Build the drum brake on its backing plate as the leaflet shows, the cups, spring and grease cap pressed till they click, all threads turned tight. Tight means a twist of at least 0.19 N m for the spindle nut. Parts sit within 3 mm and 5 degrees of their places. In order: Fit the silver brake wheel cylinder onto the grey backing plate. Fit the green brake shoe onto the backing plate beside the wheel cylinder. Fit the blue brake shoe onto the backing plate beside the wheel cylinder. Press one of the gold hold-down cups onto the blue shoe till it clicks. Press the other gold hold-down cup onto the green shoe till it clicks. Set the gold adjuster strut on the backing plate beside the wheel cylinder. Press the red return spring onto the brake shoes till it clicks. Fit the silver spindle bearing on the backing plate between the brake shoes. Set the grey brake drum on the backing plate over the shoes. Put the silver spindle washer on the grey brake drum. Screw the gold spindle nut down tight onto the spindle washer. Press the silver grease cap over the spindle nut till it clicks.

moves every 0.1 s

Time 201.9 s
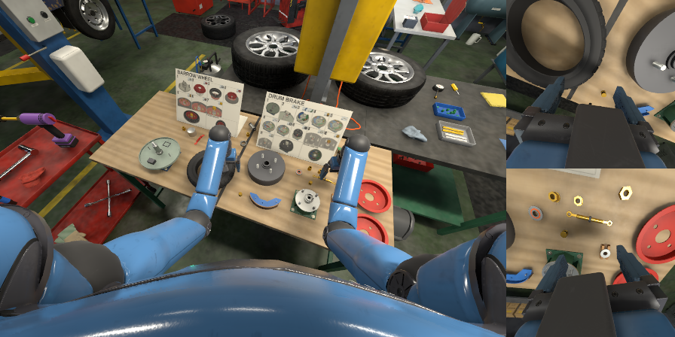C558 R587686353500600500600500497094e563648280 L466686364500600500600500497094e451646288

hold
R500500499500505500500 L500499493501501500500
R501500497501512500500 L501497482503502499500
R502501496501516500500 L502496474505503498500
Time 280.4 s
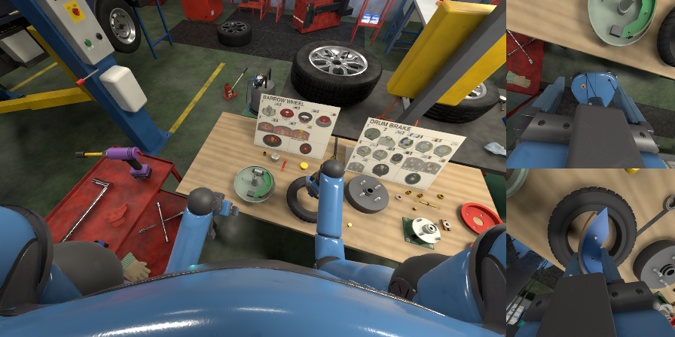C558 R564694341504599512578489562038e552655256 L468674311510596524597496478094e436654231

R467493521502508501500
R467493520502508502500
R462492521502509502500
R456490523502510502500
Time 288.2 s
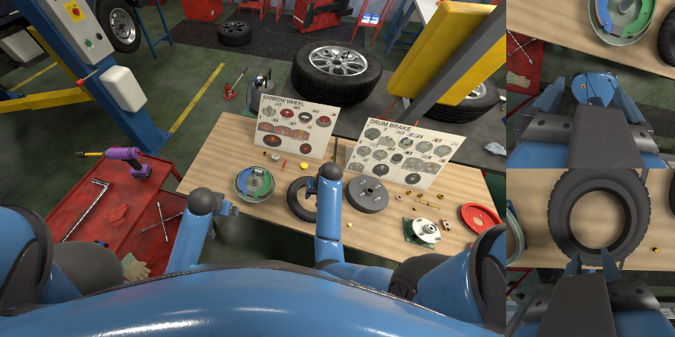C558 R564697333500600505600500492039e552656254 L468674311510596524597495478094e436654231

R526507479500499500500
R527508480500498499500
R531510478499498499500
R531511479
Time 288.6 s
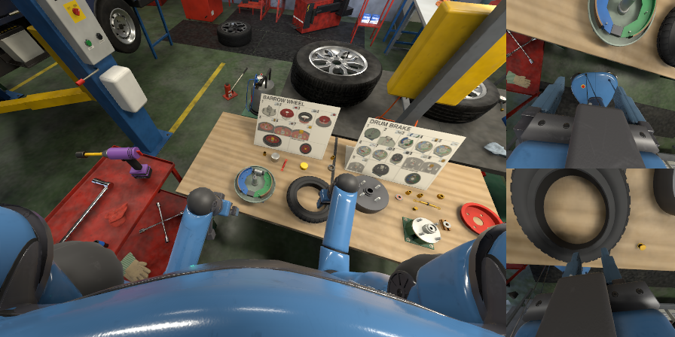C558 R577701323500600504600500494039e552656247 L468674311510596524597495478094e436654231

R528510481500499500500
R528510483500498499500
R531512482499497499500
R532513484
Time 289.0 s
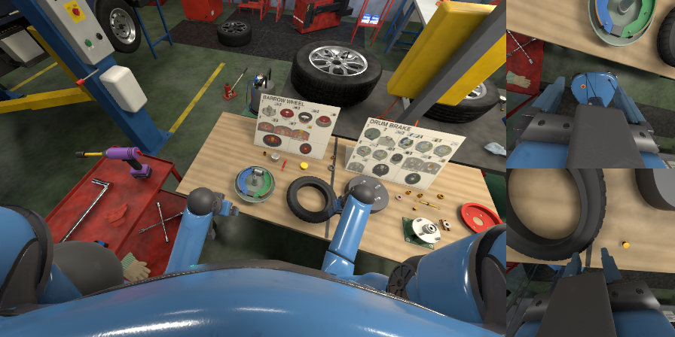C558 R590706316500600504600500497039e551656245 L468674311510596524597495478094e436654231

R530512487499498500500
R530512489498498500500
R534513488497498500500
R533512490498498500500
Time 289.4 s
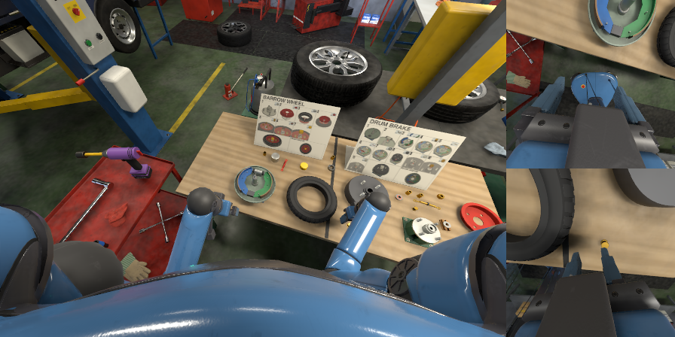C558 R605712310499600501600501500039e554656248 L468674311510596524597495478094e436654231

R525509493499498500500
R515505496499499499500
hold
hold
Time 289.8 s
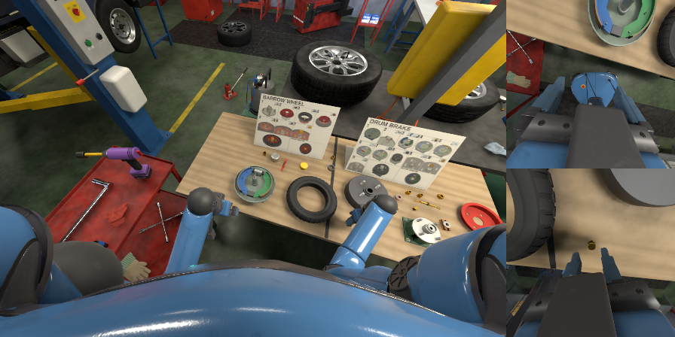C558 R610714309499600500600501502039e556656250 L468674311510596524597495478094e436654231

hold
R500500500
hold
R501501500
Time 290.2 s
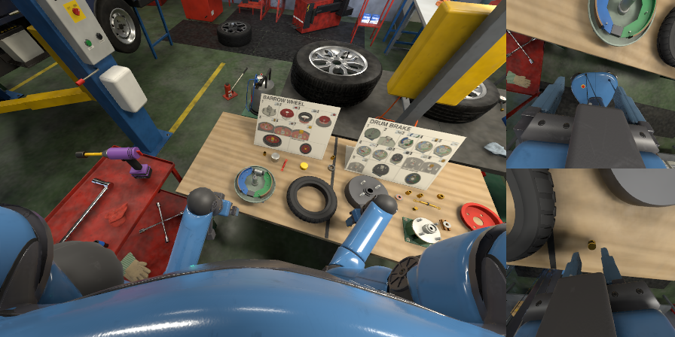C558 R610714309500600500600500502039e556656250 L468674311510596524597495478094e436654231

hold
hold
hold
R500509499500499500500
R502519499
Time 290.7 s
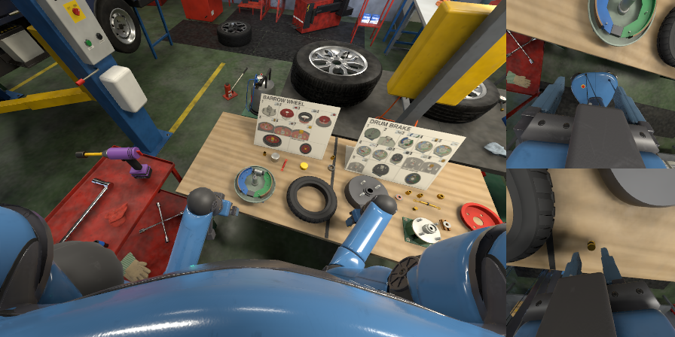C558 R610716309500600500600500502039e556656250 L468674311510596524597495478094e436654231

R502521499
R501518499
R500515499
R499511500
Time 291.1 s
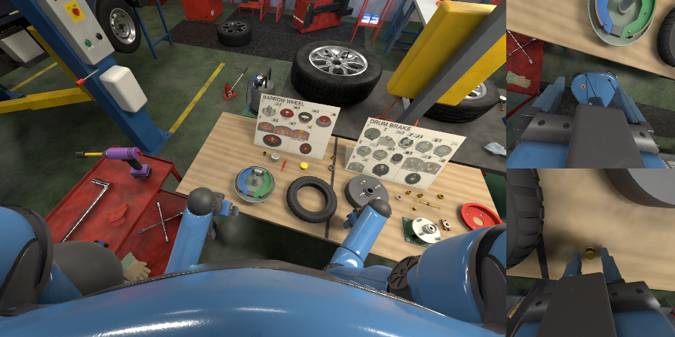C558 R611724308500600500600500502039e557656251 L468674311510596524597495478094e436654231

R499506500
hold
hold
R500499500500500500461
hold
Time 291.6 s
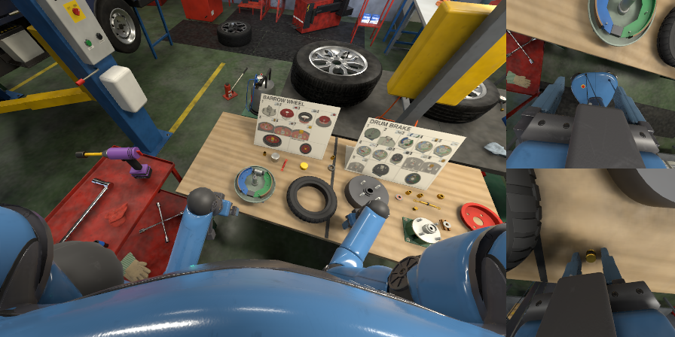C558 R611726309500600500600500502039e557656251 L468674311510596524597495478094e436654231

hold
hold
hold
R500500500
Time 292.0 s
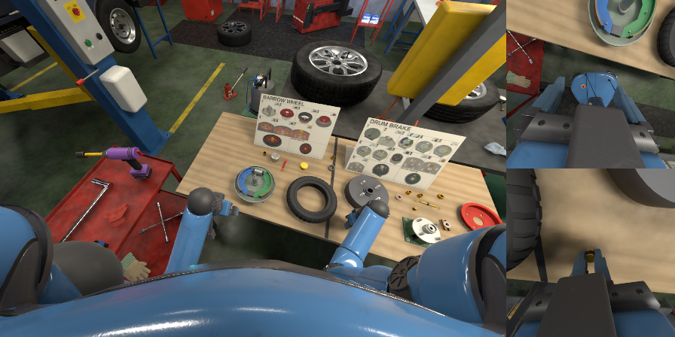C558 R611726309500600500600500502017e557656251 L468674311510596524597495478094e436654231

hold
hold
R500489500
R499478501
R491470504501498499500
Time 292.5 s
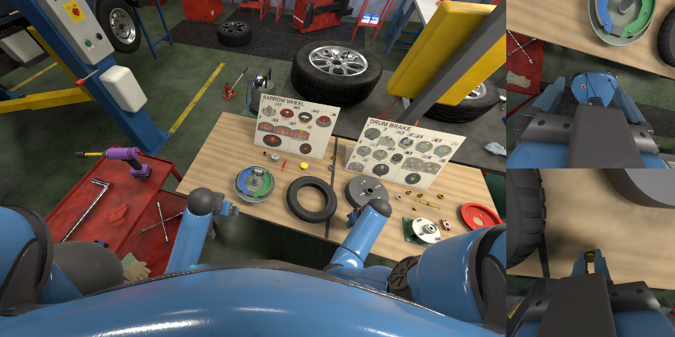C558 R610721309500600500600500502017e556656250 L468674311510596524597495478094e436654231

R482467509501496499500
R472472515501493499500
R464480519502491500500
R465486519502491500500
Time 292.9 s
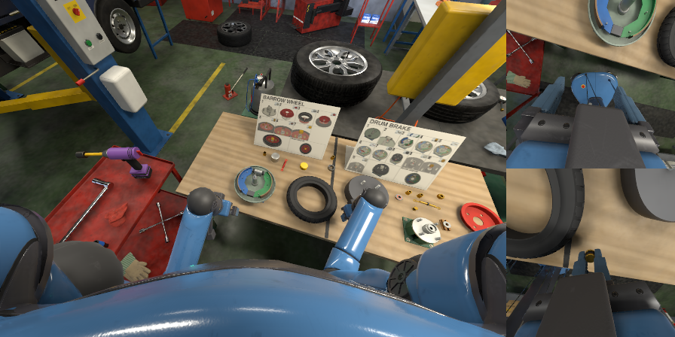C558 R599709315502600502599498512017e553656248 L468674311510596524597496478094e436654231

R470489517502492499500
R469490517502492499500
R467489519502491500500
R468490519502491500500
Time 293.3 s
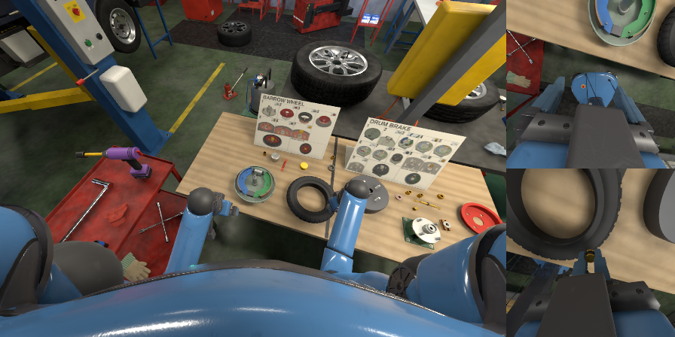C558 R585704322503600505597496525017e552656247 L468674311510596524597496478094e436654231

R468491519502491499500
R463491521501489499500
R458491524501487499500
R456491526501487499500
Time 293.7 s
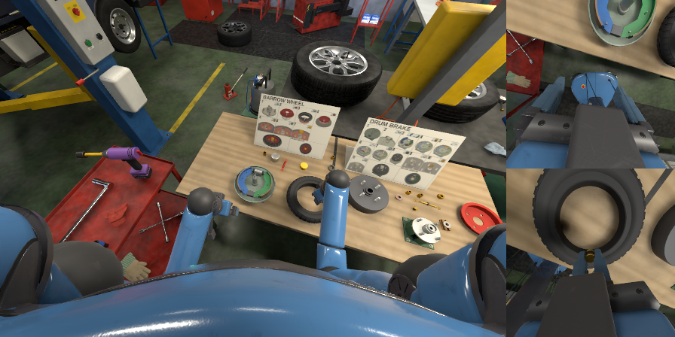C558 R569700332504600508591493541017e552656250 L468674311510596524597496478094e436654231

R456491526501488499500
R461492522500489499500
R467492518500491500500
R467491518500492500500
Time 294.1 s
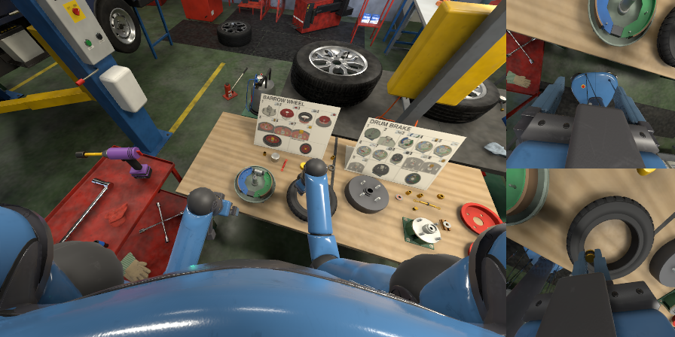C558 R551696341505600509583491555017e551655258 L468674311510596524597496478094e436654231

R463490520500492500500
R458488521500491500500
R455487522500491500500
R454487522499491499500
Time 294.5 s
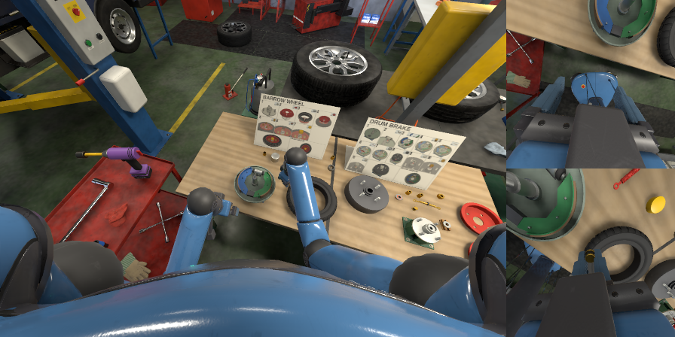C558 R533691351505599509575491565017e546653269 L468674311510596524597496478094e436654231

R453487522499490500500
R457489519499491500500
R462491516499492500500
R465493514499493501500
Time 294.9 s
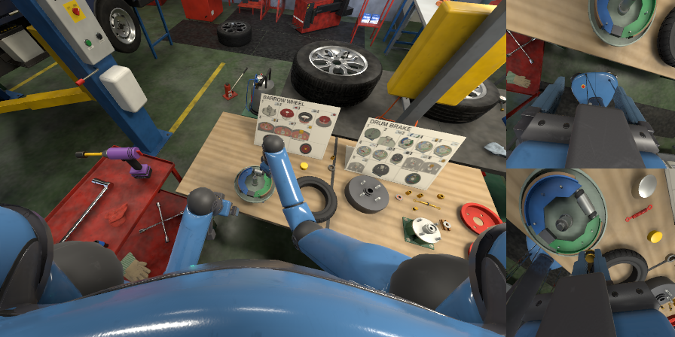C558 R514687359505600508565491575017e538647281 L468674311510596524597496478094e436654231

R466495513499492501500
R466497512499492500500
R466500511499491500500
R465508509498489501500
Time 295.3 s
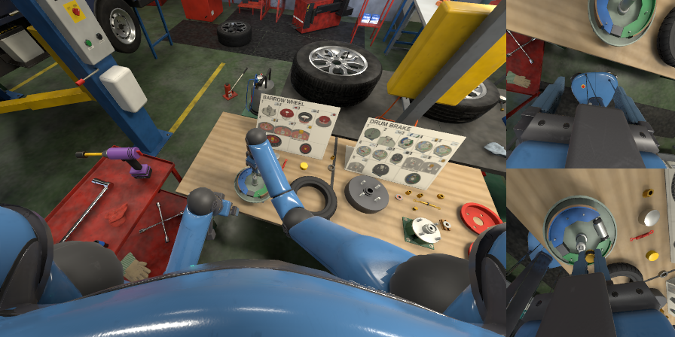C558 R499686364504600506555493583017e530641290 L468674311510596524597496478094e436654231

R464516507497487501500
R468525503497486501500
R475531499497486502500
R485527497497489502500
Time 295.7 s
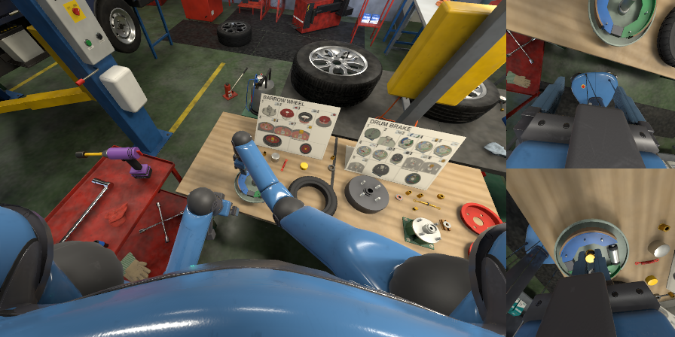C558 R485696366502600501537499593017e523635295 L468674311510596524597495478094e437654231

R492519497498492501500
R497510498
R499503499
hold
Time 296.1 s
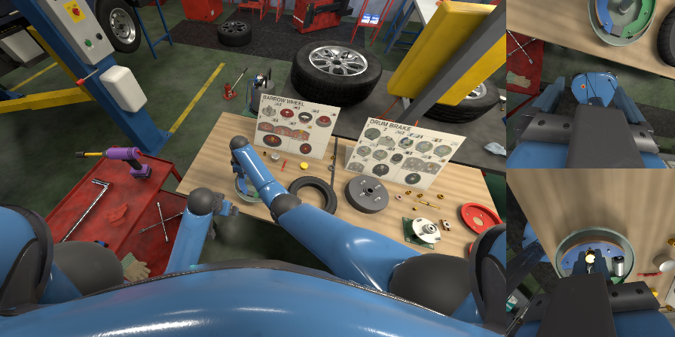C558 R483702365501600499531501595017e521634296 L468674311510596524597495478094e436654231

hold
R502505499
R503511498
R503511499500500501500
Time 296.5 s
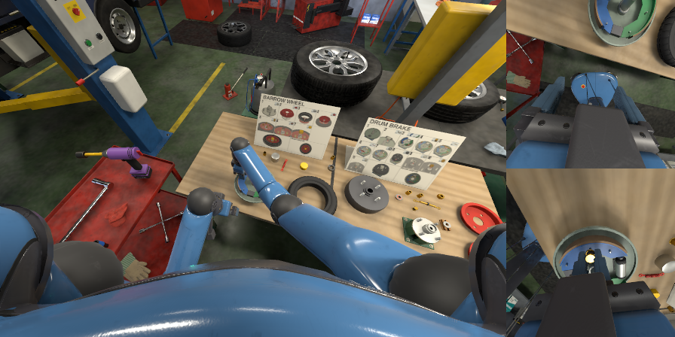C558 R484704365501600499531501595017e522634296 L468674311510596524597495478094e436654231

R501508500
R500509500
R500510499
R500509500
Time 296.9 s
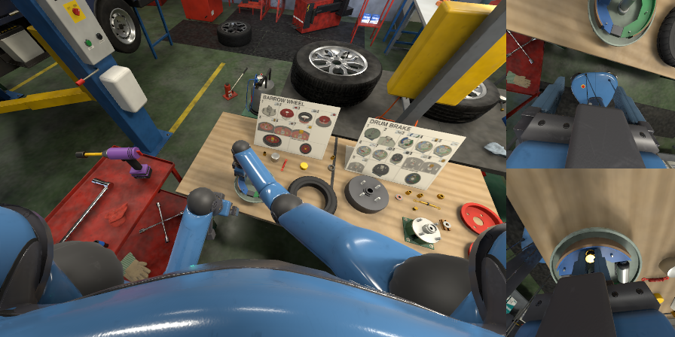C558 R484708365500600499531501595017e522634297 L468674311510596524597495478094e436654231

R500508500
hold
hold
R500505500
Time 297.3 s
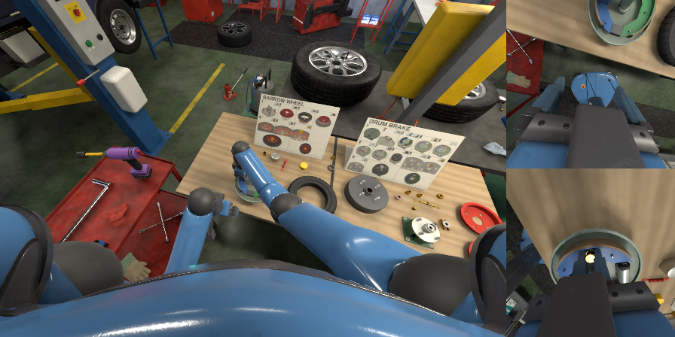C558 R484709366500600500531500595017e521634298 L468674311510596525597496478094e436655232

R500503500
R500500500
R500498500
R500497500
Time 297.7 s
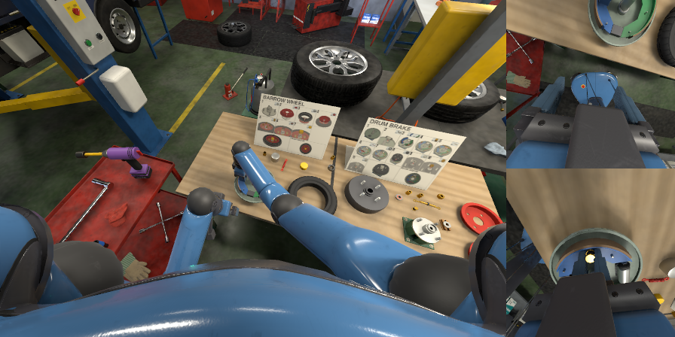C558 R484708364500600499531501595017e522634296 L468674311510596524597495478094e436654231

hold
hold
R500498500500499500510
R500500500
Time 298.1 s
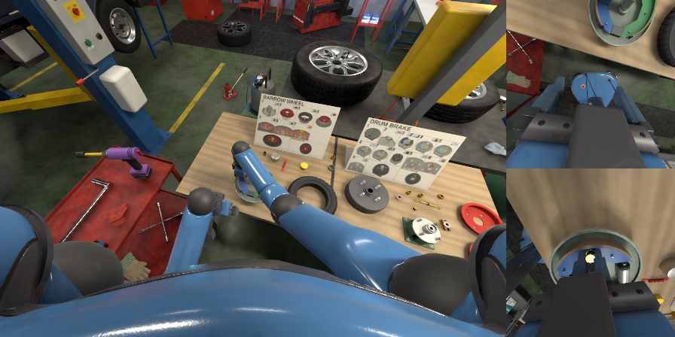C558 R484709364500600499530501595017e522634296 L468674311510596524597495478094e436654231

R500500500500500500500
R500498500 L499502500
R500489500 L492510499497497500500
R502480502 L484519498494493501500
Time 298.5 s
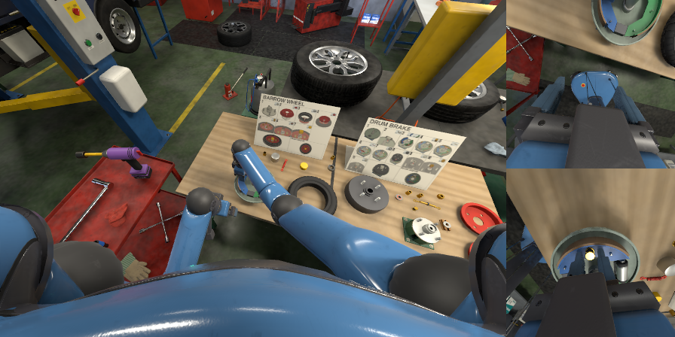C558 R484705365500600500530500595027e522635296 L466677311509597522598495481094e437654230

R510476513500502500500 L476528498492490501500
R519475525500504500512 L471535497491488502500
R528477529500506500500 L472535497491488502500
R534482526500508500500 L475531498492489502500
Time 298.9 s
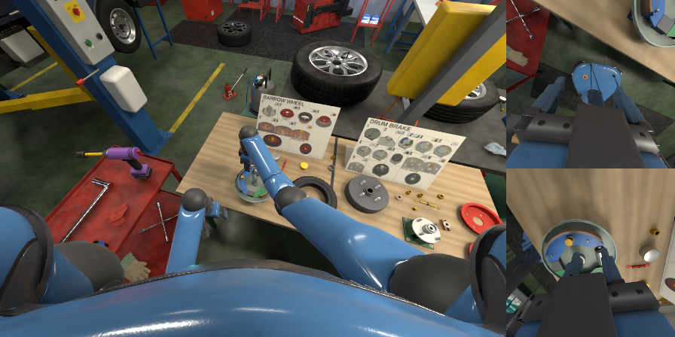C558 R493695375500600500537500593039e525631301 L454692309505599509600496499094e440654228

R534488514500508500500 L478527499493490503500
R531493500499507499500 L480524498494491503500
R531498487500507499500 L483519497495493502500
R532501479500508500500 L487514497497495502500
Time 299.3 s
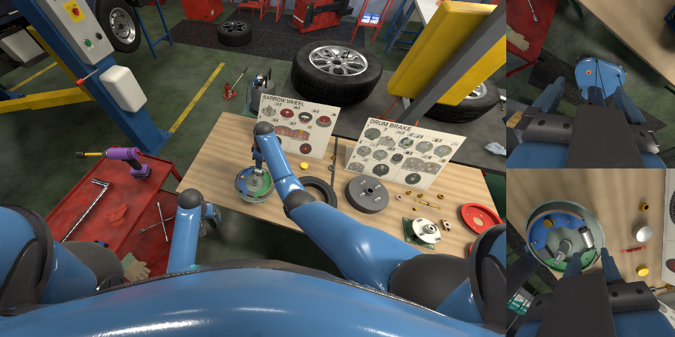C558 R508692374500600500547500588039e532635299 L446702309501600501599499512094e442654229

R528504476500508500500 L494507499499497501500
R523505476500506500500
R521509473500505500500 L500499500
R520512469499505499500
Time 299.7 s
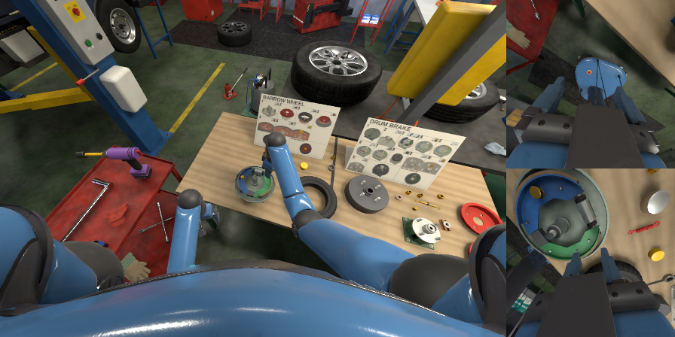C558 R518696362500600500556500583039e539644288 L445703309500600500599500514094e442654229

R516513469499505499500
R513512472500504500500
R512513469500503500500
R512514467500503500500
